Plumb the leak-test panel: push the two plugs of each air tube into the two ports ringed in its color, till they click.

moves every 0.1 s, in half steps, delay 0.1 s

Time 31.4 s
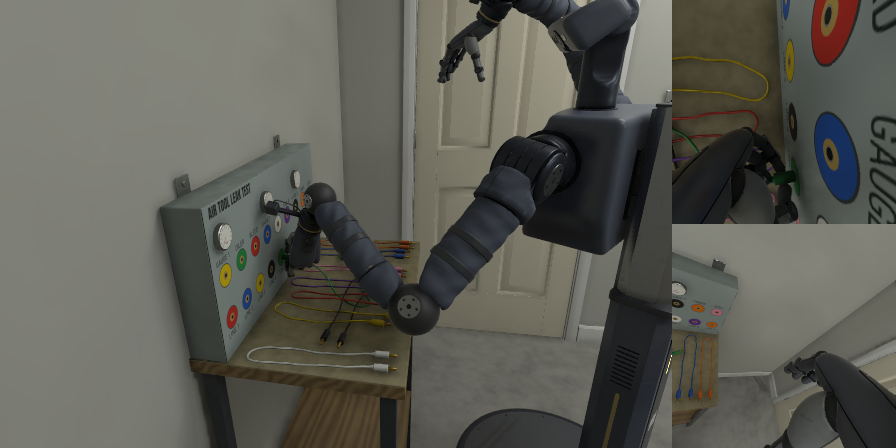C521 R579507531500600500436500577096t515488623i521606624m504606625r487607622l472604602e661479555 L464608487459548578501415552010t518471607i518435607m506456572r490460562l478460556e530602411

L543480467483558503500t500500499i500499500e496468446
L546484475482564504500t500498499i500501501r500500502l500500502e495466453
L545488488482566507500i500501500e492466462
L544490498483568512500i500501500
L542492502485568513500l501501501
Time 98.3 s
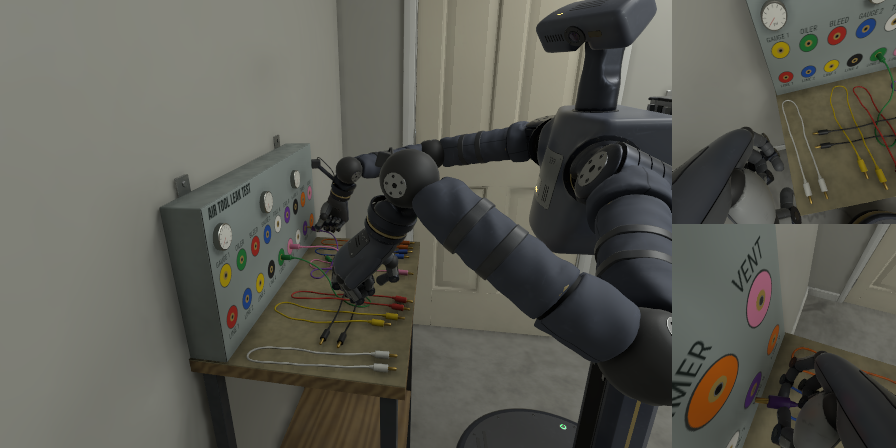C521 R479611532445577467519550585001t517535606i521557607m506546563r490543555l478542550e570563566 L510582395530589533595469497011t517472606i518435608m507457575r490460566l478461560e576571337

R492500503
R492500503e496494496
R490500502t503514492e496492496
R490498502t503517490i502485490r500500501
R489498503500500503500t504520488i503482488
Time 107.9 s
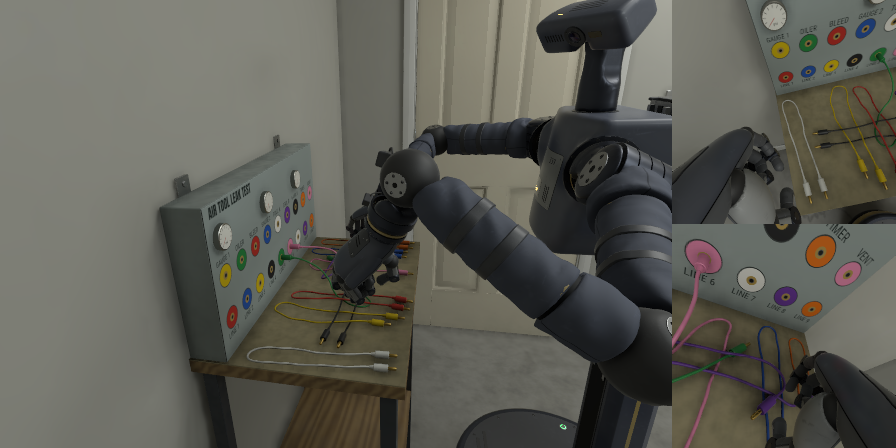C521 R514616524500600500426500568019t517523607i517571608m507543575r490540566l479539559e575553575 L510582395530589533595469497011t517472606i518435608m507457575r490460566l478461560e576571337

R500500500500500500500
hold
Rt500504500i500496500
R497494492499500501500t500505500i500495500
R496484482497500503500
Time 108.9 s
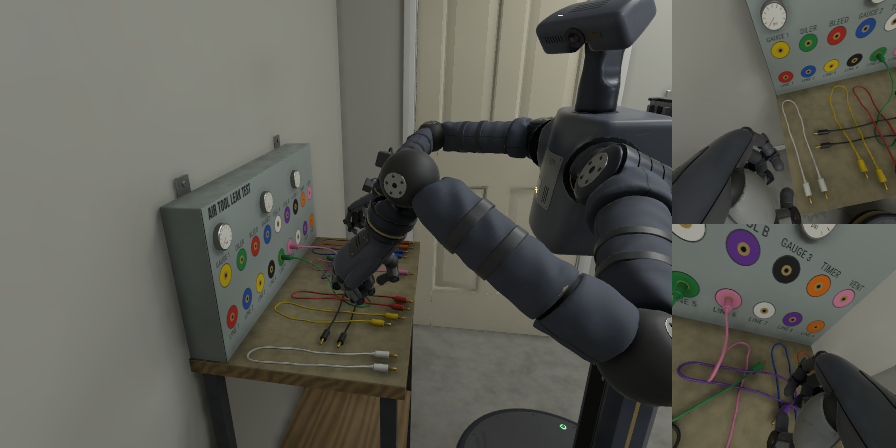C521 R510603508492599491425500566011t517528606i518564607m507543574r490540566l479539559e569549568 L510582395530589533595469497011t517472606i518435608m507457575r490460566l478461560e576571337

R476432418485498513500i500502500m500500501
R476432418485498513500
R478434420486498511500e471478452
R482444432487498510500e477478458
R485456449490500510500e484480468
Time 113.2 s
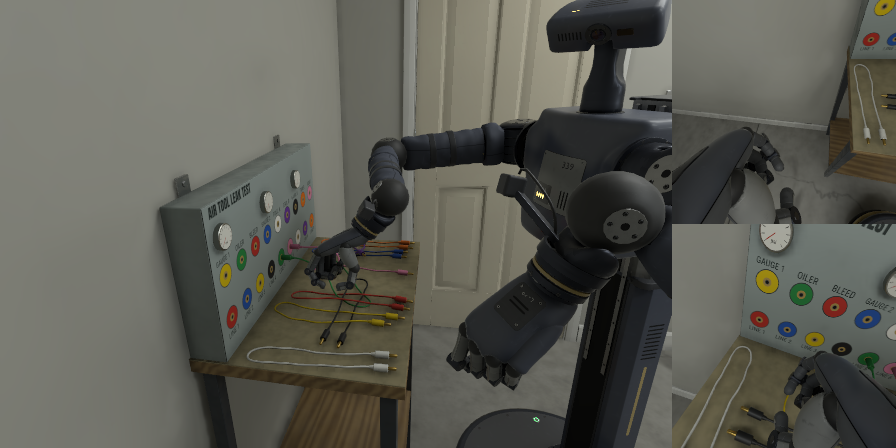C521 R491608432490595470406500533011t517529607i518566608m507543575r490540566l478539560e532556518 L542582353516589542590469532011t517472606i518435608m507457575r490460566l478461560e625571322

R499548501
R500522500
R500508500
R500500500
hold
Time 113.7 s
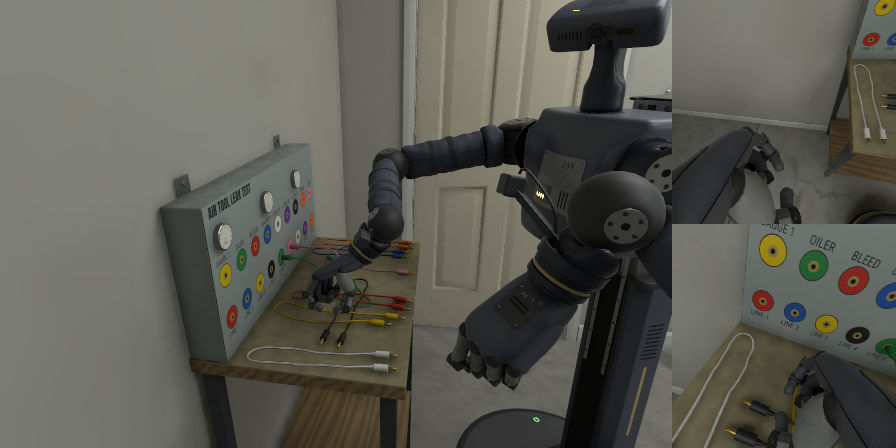C521 R490617432490595469406500533011t517529607i518566608m507543575r490540566l478539560e532560518 L542582353516589542590469532011t517472606i518435608m507457575r490460566l478461560e625571322

hold
hold
R499498501
hold
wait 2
R500510500
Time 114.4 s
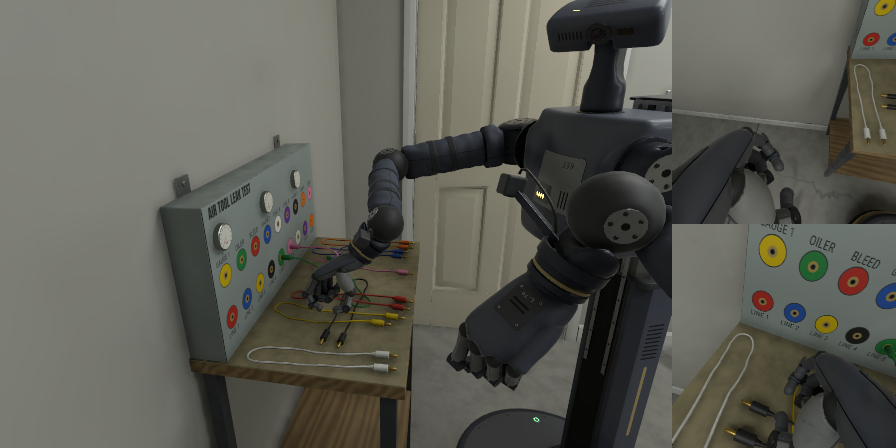C521 R490616432489595469406500533011t517529607i518566608m507543575r490540566l478539560e532560518 L542582353516589542590469532011t517472606i518435608m507457575r490460566l478461560e625571322

R500522497503500500500
R500532497504500499500
R500536497504500499500
R501532499
R501524499
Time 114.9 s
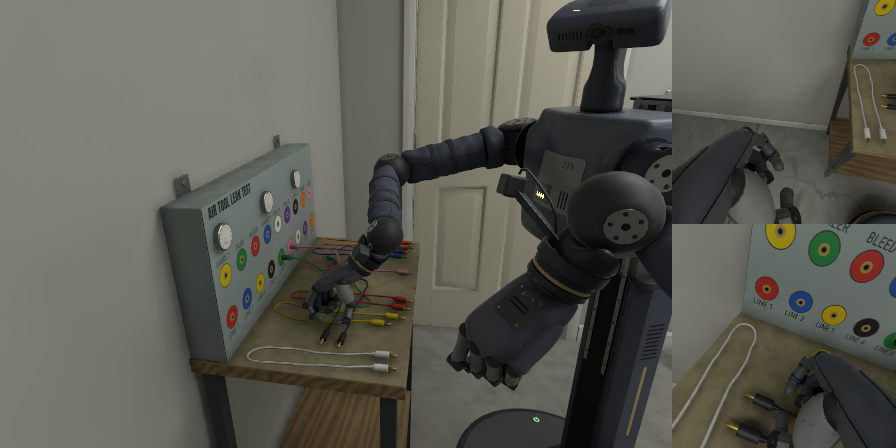C521 R490624431490596472406500533011t517529607i518566608m507543575r490540566l478539560e533564515 L542582353516589542590469532011t517472606i518435608m507457575r490460566l478461560e625571322

R500518500
R500514500
R498506493
R494502486t500499500
R494500483e498494479
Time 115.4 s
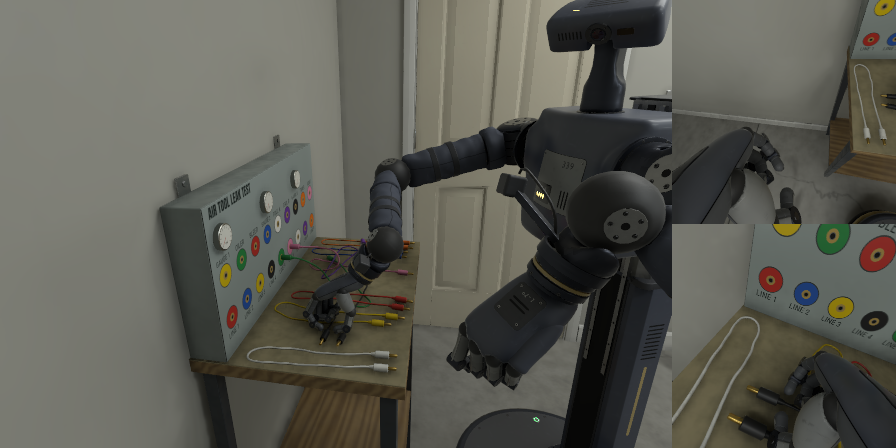C521 R489627430490596472406500533011t517529607i518566608m507543575r490540566l478539560e533566513 L542582353516589542590469532011t517472606i518435608m507457575r490460566l478461560e625571322

R494500483
R496504490
R499508499499500501500
R500506500
hold
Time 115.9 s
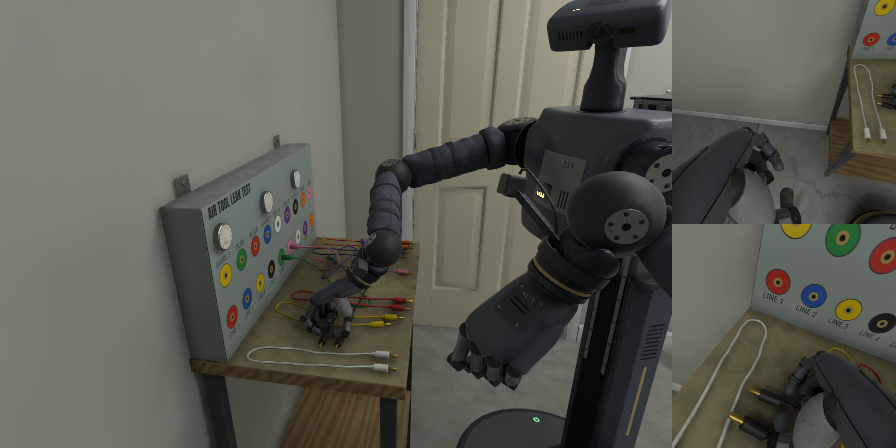C521 R488628428490595471406500533011t517528606i518566608m507543575r490540566l478539560e533566511 L542582353516589542590469532011t517472606i518435608m507457575r490460566l478461560e625570322

Rt501500500
hold
hold
hold
hold
hold
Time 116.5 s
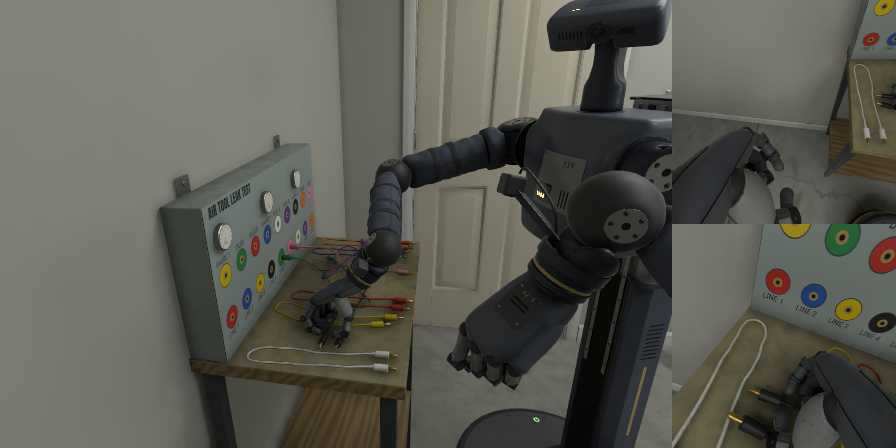C521 R488628428490595471406500533011t518528606i518566608m507543575r490540566l478539560e533566511 L542582353516589542590469532011t517472606i518435608m507457575r490460566l478461560e625571322

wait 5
Rt500500501
hold
R500500500506500497500
R500498500513500496500
R498498493511500497500t499500500
R498500484
R497500480
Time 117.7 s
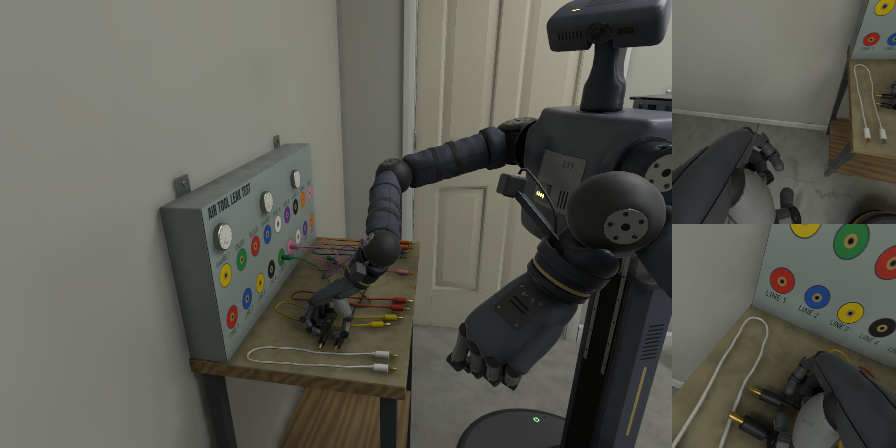C521 R488627426492597477405500533011t517528607i518566608m507543575r490540566l478539560e533565507 L542582353516589542590469532011t517472606i518435608m507457575r490460566l478461560e625571322

R497500480
R497504489494500503500
R499506496487500504500
R499506501490500504500
R500504500494500503500t501500500
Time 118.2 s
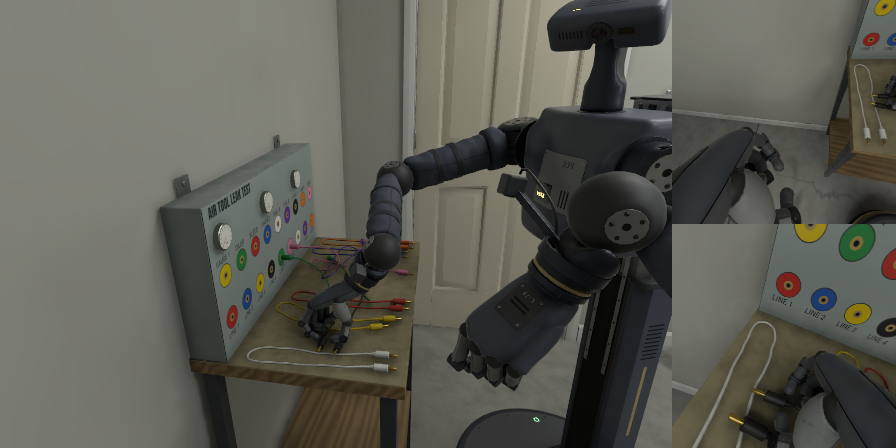C521 R487628423490595472405500532011t517528606i518566608m507543575r490540566l478539560e534566506 L542582353516589542590469532011t517472606i518435608m507457575r490460566l478461560e625570322

R500504500
hold
hold
hold
hold
hold
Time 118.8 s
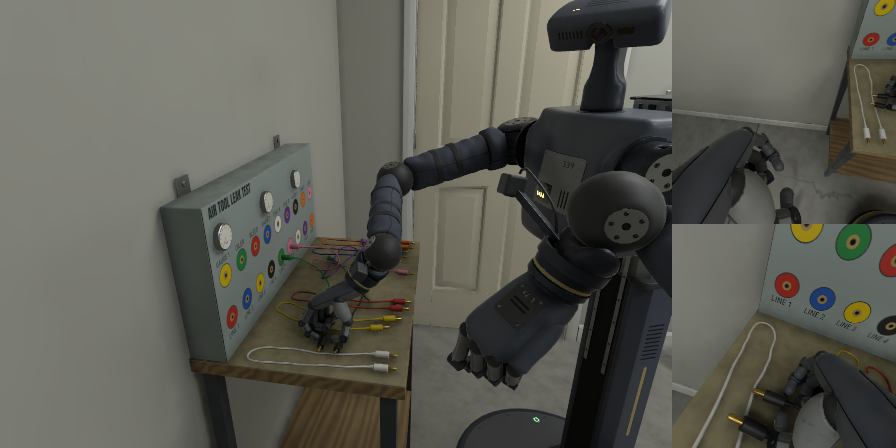C521 R487628423490595471405500533011t517529606i518566608m507543575r490540566l478539560e534567507 L542582353516589542590469532011t517472606i518435608m507457575r490460566l478461560e625571322

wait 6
R499500499508500497500
R499498499516500496500
R497498494
R498498490e498490482
R497500489
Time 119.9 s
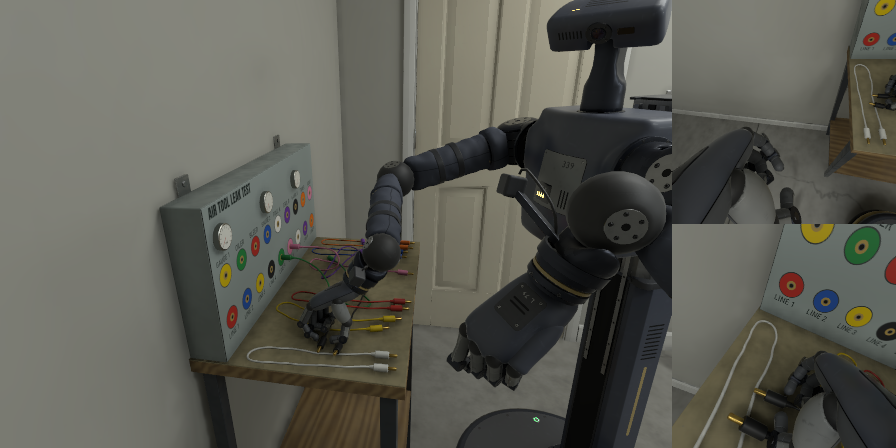C521 R487628423492597477405500532011t517528606i518566608m507543575r490540566l478539560e534565503 L542582353516589542590469532011t517472606i518435608m507457575r490460566l478461560e625571322

R497500489
R498504493493500502500
R499506499487500504500
hold
R501504501496500501500
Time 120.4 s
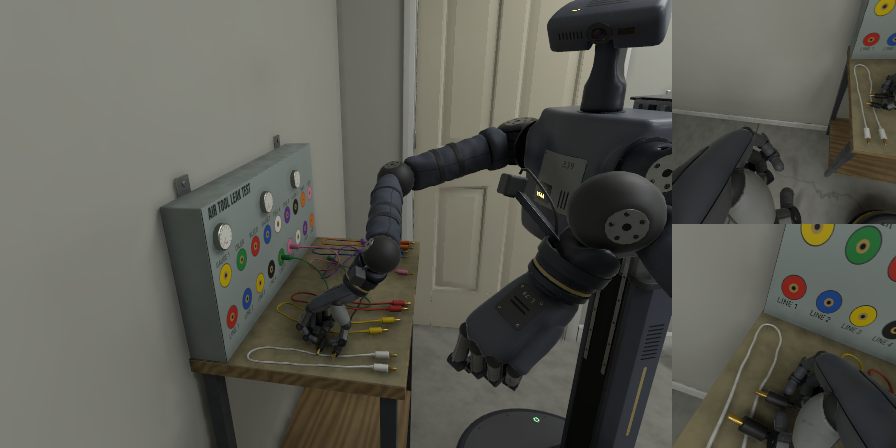C521 R487628421490595472405500532011t518528606i518566608m507543575r490540566l478539560e534566504 L542582353516589542590469532011t517472606i518435608m507457575r490460566l478461560e625571322

hold
Rt500499501
hold
hold
hold
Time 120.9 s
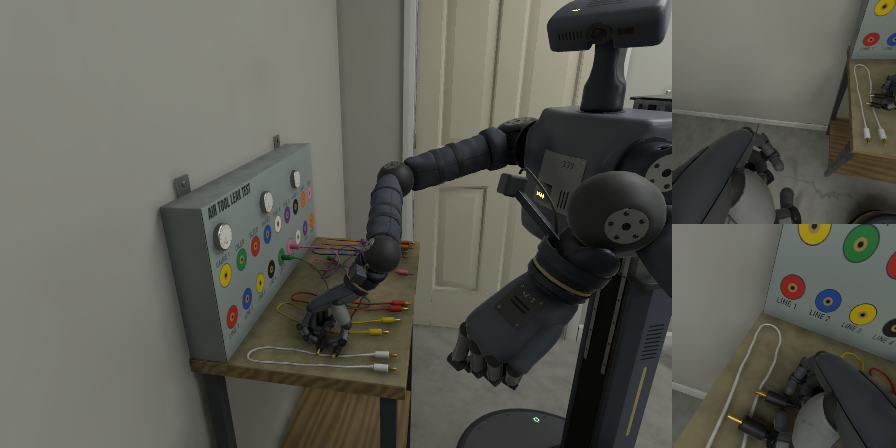C521 R487628421490595470405500532011t518529606i518566608m507543575r490540566l478539560e534566504 L542582353516589542590469532011t517472606i518435608m507457575r490460566l478461560e625571322

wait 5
Rt499499501
hold
Rt499501501i500499500
Rt499505500i500495500
Rt500505500
Ri500495500
Ri500495500
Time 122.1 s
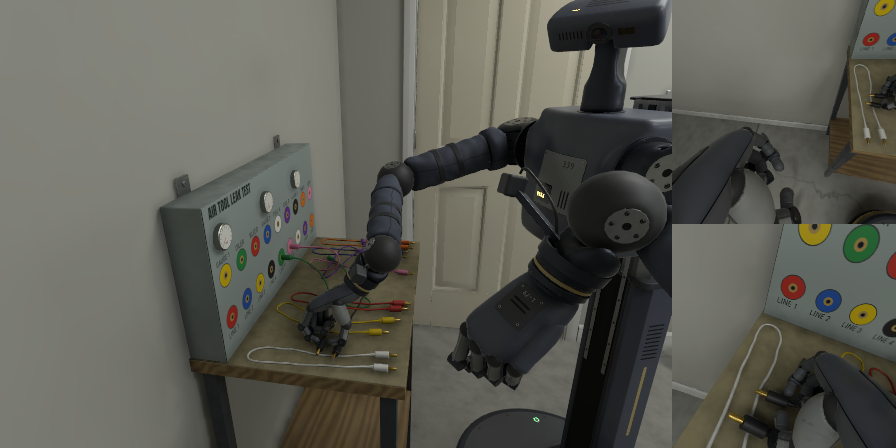C521 R487628421490595470405500532006t517532607i518562608m507543575r490540566l478539560e534566504 L542582353516589542590469532011t517472606i518435608m507457575r490460566l478461560e625571322

Ri501495500
Ri500499500
Rt500506497i501493497m500500499r500500499l501500499
Rt501517491i503484490m500500497r500500497l501500497
Rt503525484i505477483
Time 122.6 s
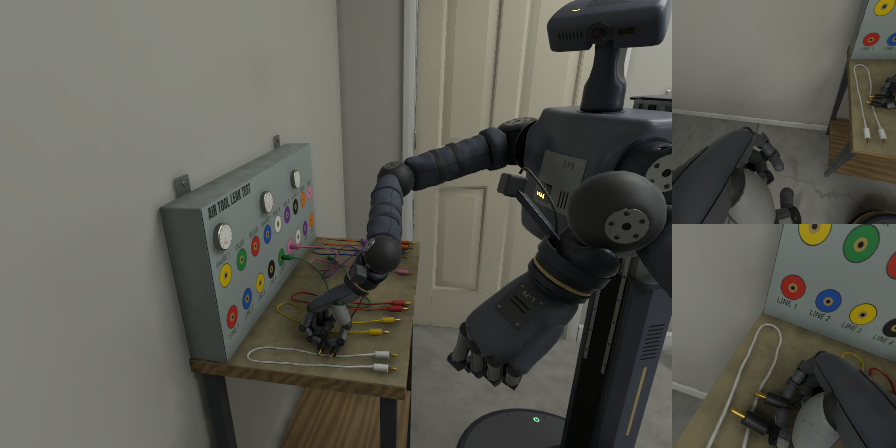C521 R487628421490595471405500532002t518533606i518558608m507543574r490540566l479539560e534566504 L542582353516589542590469532011t517472606i518435608m507457575r490460566l478461560e625571322

R499502501t503525484i505477483m500500497r500500497l501500497
R499490501500502500500m500500497r500500497l501500497
R499472504499506499500m500500497r500500497
R496448516496520499500m500500497r500500497l500500498
R495426531491538497500m500500497r500500497l500500498e492468506
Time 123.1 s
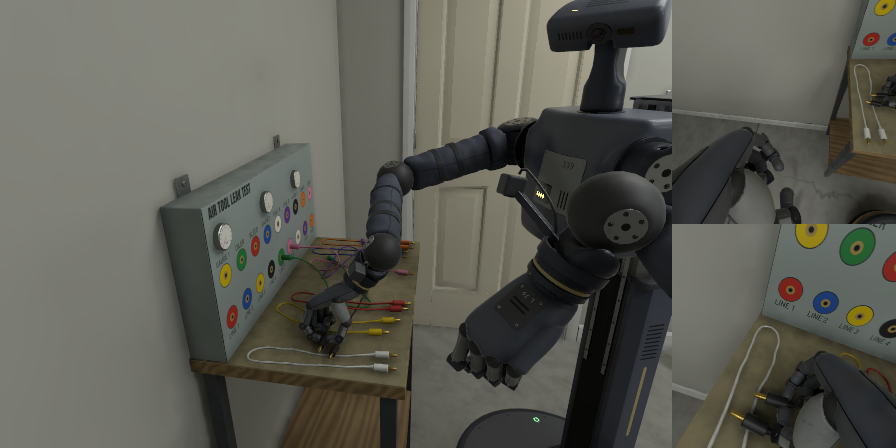C521 R487624422489595470407501536000t517535606i519556607m507543569r490540561l479539555e533564505 L542582353516589542590469531011t517472606i518435608m507457575r490460566l478461560e625571322

R494428550490552496500e493470513
R491444564487562496500m500500497r500501497l500501498e496482518
R488464572486566497500
R487478574486568497500t504524483m500500497
R487492574486568500500m500501498r499501499l500501499
